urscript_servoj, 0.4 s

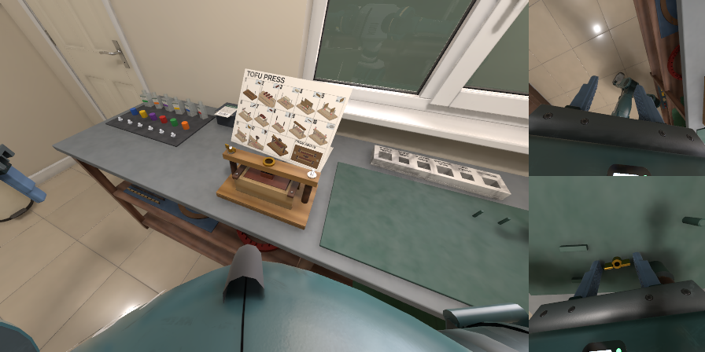R joints 85 106 -105 70 -81 71 -109, 202 -720 24, 1 0 -100, 95 -31 1, 52. L joints 140 91 -120 116 -81 109 52, 328 429 218, -1 -1 -100, 42 -91 0, 60. Torso joints 349. Base. Camera 109 -6 477, 69 -6 -72, -8 -100 0
servoj([1.4812, 1.8444, -1.8382, 1.2283, -1.4209, 1.2413, -1.9034]) # right
rq_move(134) # right
servoj([2.4413, 1.5810, -2.0870, 2.0160, -1.4113, 1.8945, 0.9027]) # left
rq_move(117) # left
set_torso([0.349])
set_base([0.000, 0.000, 0.0000])

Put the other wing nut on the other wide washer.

servoj([1.4771, 1.8323, -1.8595, 1.2161, -1.4062, 1.2200, -1.9083]) # right
servoj([2.4414, 1.5791, -2.0870, 2.0166, -1.4103, 1.8943, 0.9047]) # left
